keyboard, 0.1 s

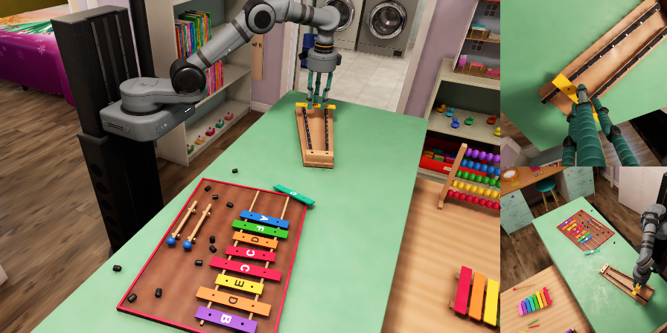R 256 581 1221, 0 100 0, -11 0 -99, 37. Base. Camera 665, 1 58 81, 100 -2 0

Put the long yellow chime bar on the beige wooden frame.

> d1 f2 w3 x7
